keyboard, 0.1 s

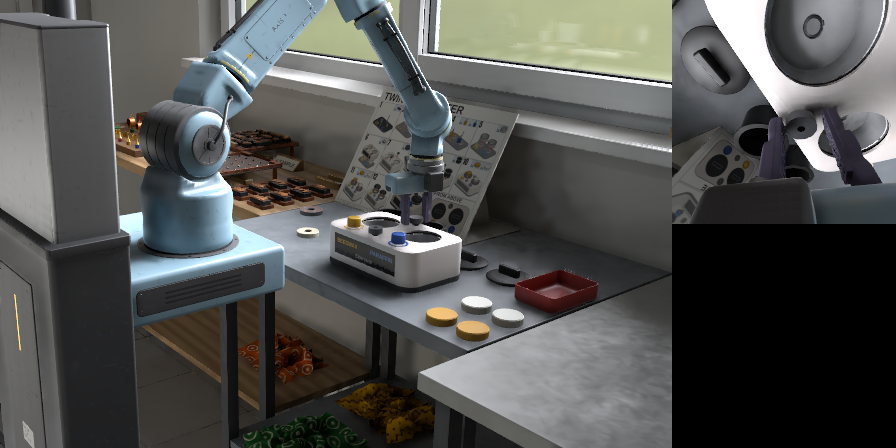R 178 459 1563, 0 100 1, -91 1 -42, 34. Base. Camera 556, 1 29 96, 100 -2 0

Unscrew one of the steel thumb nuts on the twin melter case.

> s3 e13
